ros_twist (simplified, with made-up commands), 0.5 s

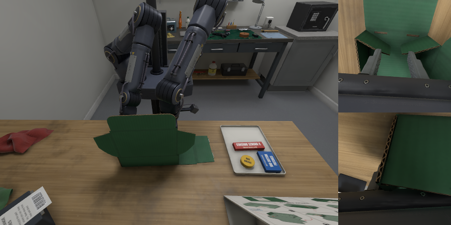R 544 -91 884, 60 -15 -79, -7 97 -24, 34. L 514 112 936, 0 0 -100, 100 7 0, 50. Base. Camera 916 135 1422, -76 -5 -65, -4 100 -2

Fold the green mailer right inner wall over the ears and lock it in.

right_twist: {linear: {x: -0.008, y: 0.013, z: 0.044}, angular: {x: 0.31, y: 0.18, z: -0.01}}
right_gripper: {position: 0.034}
left_twist: {linear: {x: 0.002, y: 0.000, z: -0.001}, angular: {x: 0.00, y: 0.00, z: 0.00}}
left_gripper: {position: 0.050}
cmd_vel: {linear: {x: 0.000, y: 0.000}, angular: {z: 0.000}}
